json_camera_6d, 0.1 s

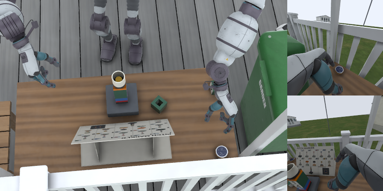R -368 -87 1605, 60 34 73, -9 93 -36, 48, tips 21 11 154, 21 105 155, 9 54 92. L 327 129 1745, -31 75 59, -82 -52 22, 49, tips 21 -11 153, 21 -106 155, 8 -54 93. Camera 1804, -1 -36 -93
{"right": {"position": [-0.368, -0.087, 1.605], "rotation": [0.798, -0.150, -0.583, -0.087, 0.930, -0.358], "gripper": 0.048, "thumb": [0.021, 0.011, 0.154], "index": [0.021, 0.105, 0.155], "middle": [0.009, 0.054, 0.092]}, "left": {"position": [0.327, 0.129, 1.745], "rotation": [-0.472, 0.413, -0.779, -0.825, -0.519, 0.224], "gripper": 0.049, "thumb": [0.021, -0.011, 0.153], "index": [0.021, -0.106, 0.155], "middle": [0.008, -0.054, 0.093]}}

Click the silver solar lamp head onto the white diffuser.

{"right": {"position": [-0.370, -0.086, 1.605], "rotation": [0.799, -0.148, -0.583, -0.087, 0.930, -0.356], "gripper": 0.048, "thumb": [0.021, 0.011, 0.154], "index": [0.022, 0.105, 0.155], "middle": [0.009, 0.054, 0.092]}, "left": {"position": [0.350, 0.157, 1.758], "rotation": [-0.348, 0.449, -0.823, -0.907, -0.384, 0.173], "gripper": 0.049, "thumb": [0.022, -0.011, 0.153], "index": [0.021, -0.105, 0.155], "middle": [0.009, -0.054, 0.093]}}
